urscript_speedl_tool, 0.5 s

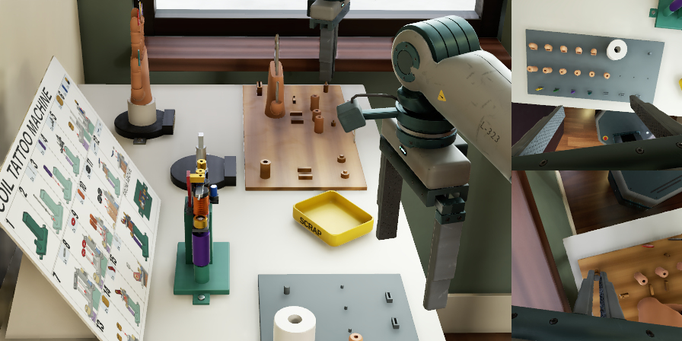R 157 716 1635, 0 100 0, -36 0 -93, 11. L 187 589 805, 0 100 0, -26 0 97, 128. Base. Camera 767, 1 50 86, 100 -1 0

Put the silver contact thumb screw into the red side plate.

speedl(in_tool([-0.005, 0.149, -0.050, 0.00, 0.00, 0.28]), a=5) # right
rq_move(255) # right
speedl(in_tool([0.000, 0.000, 0.000, 0.00, 0.00, 0.00]), a=5) # left
rq_move(0) # left
set_base([0.000, 0.000, 0.000])
